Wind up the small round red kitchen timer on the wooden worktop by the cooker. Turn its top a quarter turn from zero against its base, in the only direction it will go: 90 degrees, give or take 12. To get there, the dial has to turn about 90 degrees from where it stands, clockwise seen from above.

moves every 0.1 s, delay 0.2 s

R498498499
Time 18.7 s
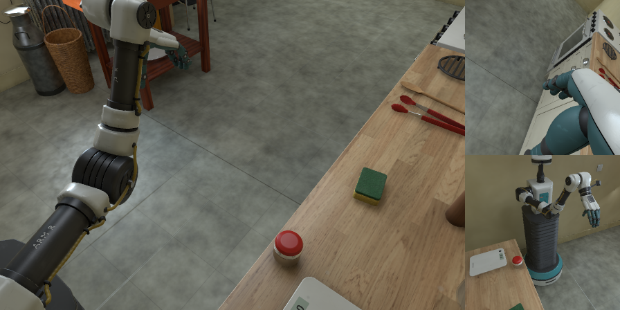C546 R457616429499600500563500578096t515488623i521606624m504606625r487607622l472604602e438628357

hold
Ri501500500r500489501l500498501
R499499500i502500500m501500500r500458494l502476507
Ri502500500m502500500r502437467l506446496
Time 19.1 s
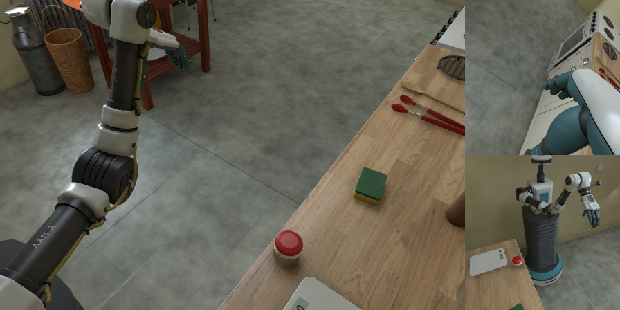C546 R457616429499600500563501578096t515488623i521606624m504606625r487606622l472604602e438628357

Rm502500500r503451448l507440468
Rl505463455
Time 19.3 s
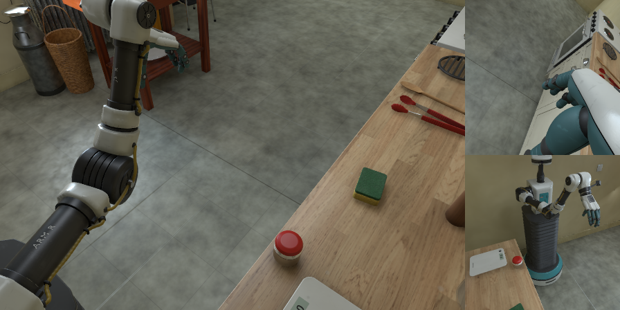C546 R457616429499600500563501578096t515488623i523605624m505606625r487575620l473588608e438628357

Rl501490466
Rl500500486
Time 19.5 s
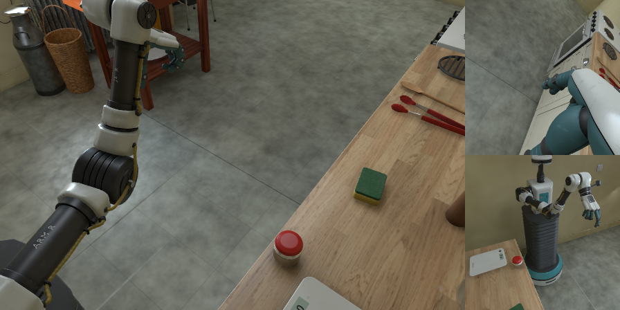C546 R457617429499600500563501578096t515488623i523605624m506606625r489542589l477548596e438628357

Rr500500498l500502495
R498496499r500501496l500501497
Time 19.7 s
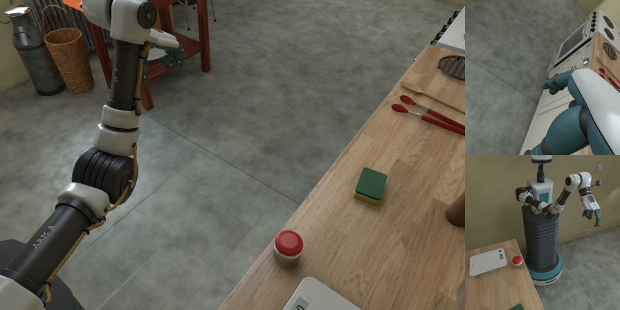C546 R457617429499600500563501578096t515488623i523606624m506606625r490540571l479538564e438628357

R498490499e500491499
R498483499r500500498e499483497
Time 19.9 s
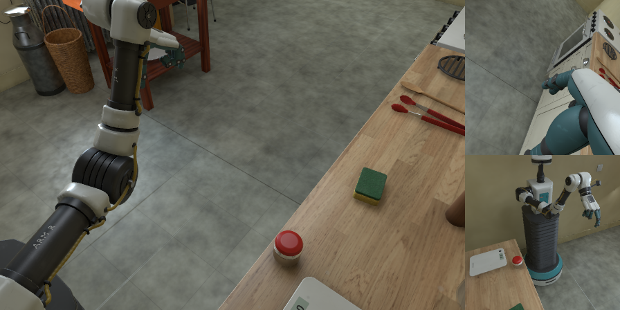C546 R457617429499600500563501578096t515488623i523606624m506606625r490540570l479538562e438628357

R498476499501500499500r500500499e499476496
R498474499e500473496
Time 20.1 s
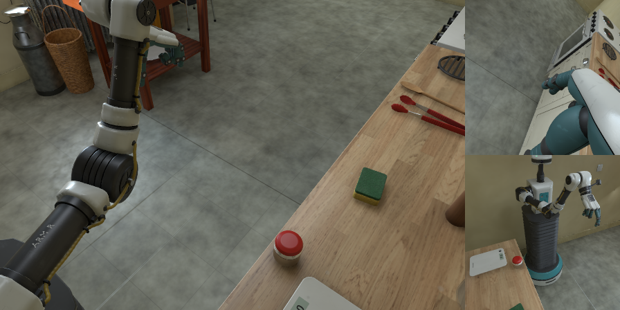C546 R457614429499600500563500578096t515488623i523606624m506606625r490540567l478539560e439627357

R498474499e501471496
R499474500e501471496
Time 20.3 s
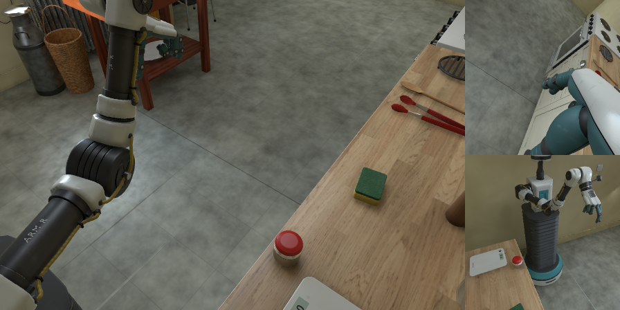C546 R457609429500600501563499578096t515488623i523606624m506606625r490540567l478539560e438622356

R499477500e500474496
R499479500e500476497
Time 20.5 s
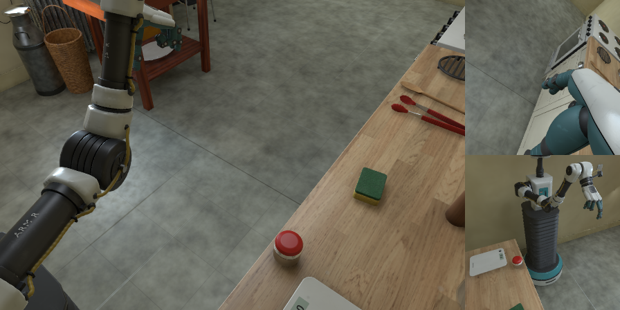C546 R457603428500600501563500578096t515488623i523606624m506606625r490540566l478539560e438616356

R499479500e500477497
R498479499e500477497
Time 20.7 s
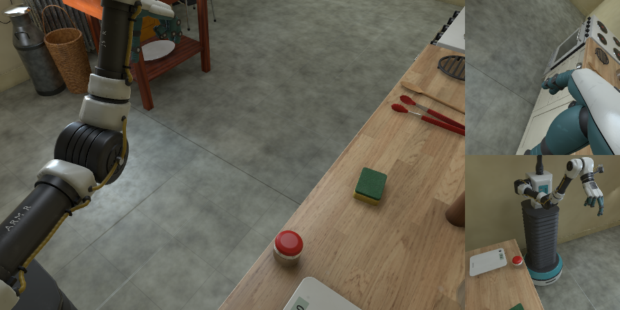C546 R457598428500600501563500578096t515488623i523606624m506606625r490540566l478539560e438610355

R498479499e499477498
R498479500e499477498
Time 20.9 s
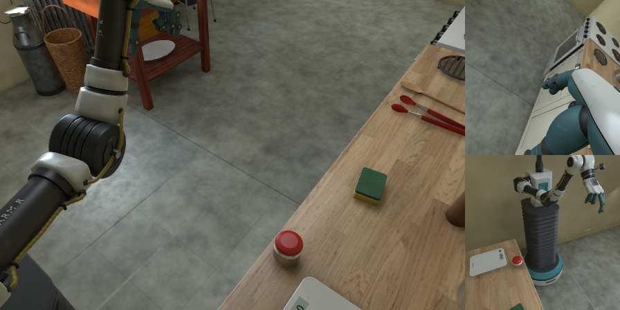C546 R457594429500600501563500578096t515488623i523606624m506606625r490540566l478539560e438605354

R499479500e499477498
R499478500e499477498
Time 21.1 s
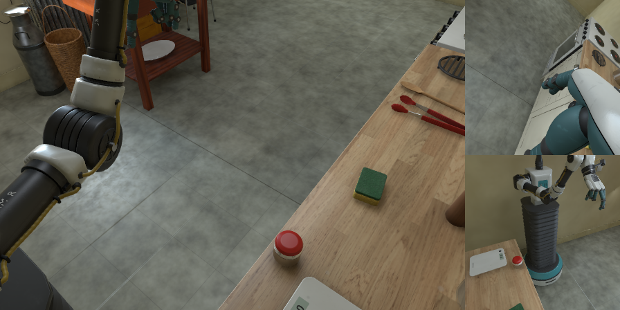C546 R457590428500600501563500578096t515488623i523606624m506606625r490540566l478539560e438600354

R499479500e499477498
R498482500e498481499
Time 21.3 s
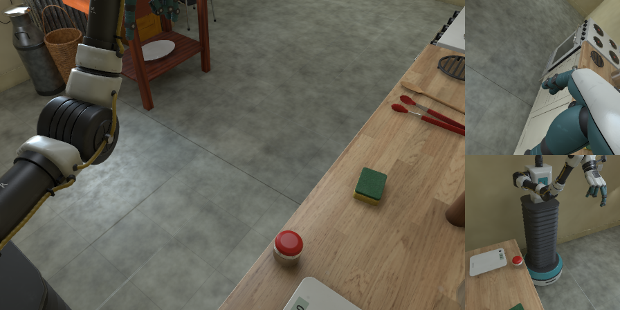C546 R457585429500600501563500578096t515488623i523606624m506606625r490540566l478539560e438595353

R498488499499501500500e498487499
R498494499
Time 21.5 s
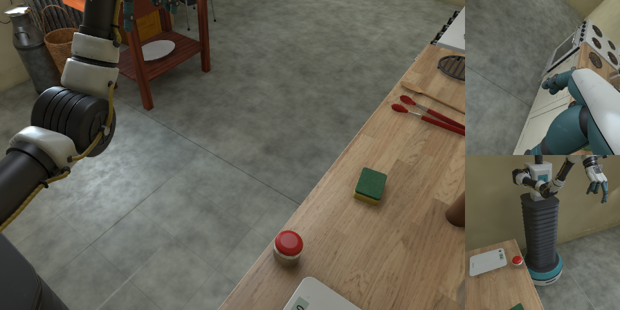C546 R457581429500600501563500578096t515488623i523606624m506606625r490540566l478539560e437591353

hold
hold
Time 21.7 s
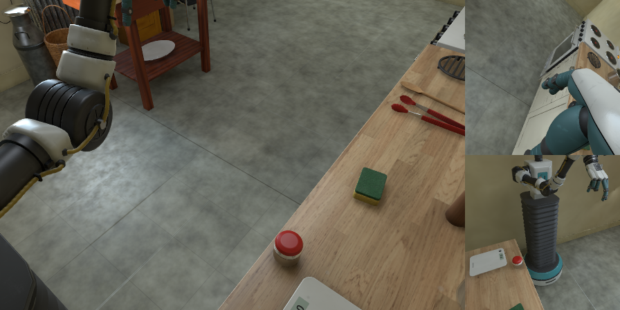C546 R457579428500600500564500577096t515488623i523606624m506606625r490540566l478539560e437587353

hold
hold
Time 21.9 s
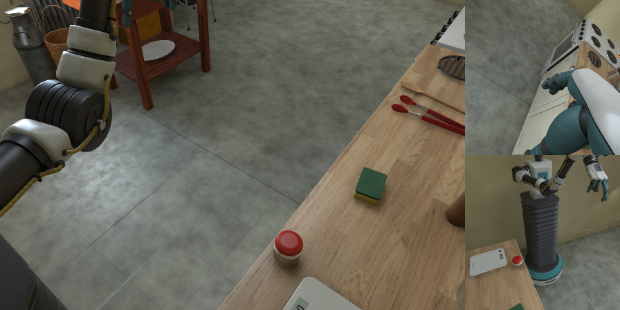C546 R457580429499600500564501577096t515488623i523606624m506606625r490540566l478539560e437587353

R504502495503502500500t500504501i500494501m500495500
R512508491505506500500t500505501
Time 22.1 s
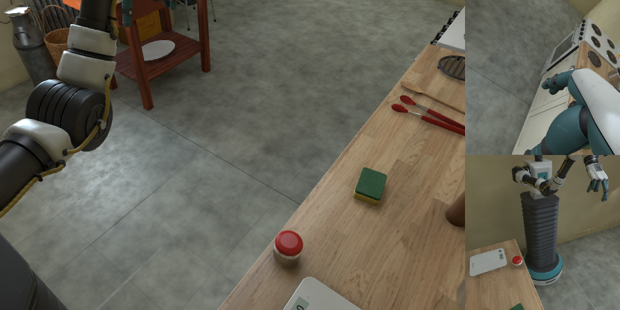C546 R457579429500600500564500577096t515488623i523606624m506606625r490540566l478539560e437587353

R519514485507510501500m500495500
R522517481508512501500t500505501i500498500m500499500l501500499
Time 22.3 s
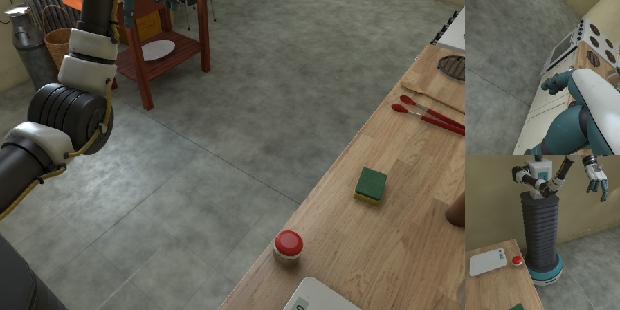C546 R458581428499600503565498576096t515490624i523601625m506603625r490540566l478539560e437589353

R524521477508514501500t500502500i501500500m500498500
R526523475508515501500
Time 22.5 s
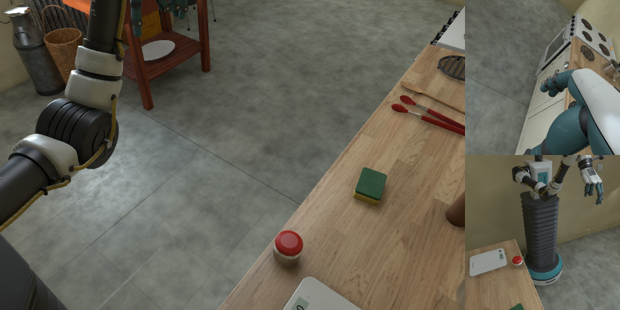C546 R463584424499600508571495570093t515493624i523599625m506601625r490540566l478539560e438595351

R525524473509516501500t500499500i500501500
R523524473508516501500
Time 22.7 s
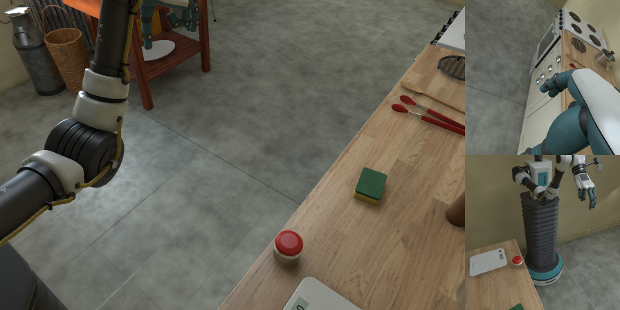C546 R469589420499599514578491562090t515495624i524599625m506600625r490540566l479539559e438604349

R521524472508516501500
R521524471507517501500
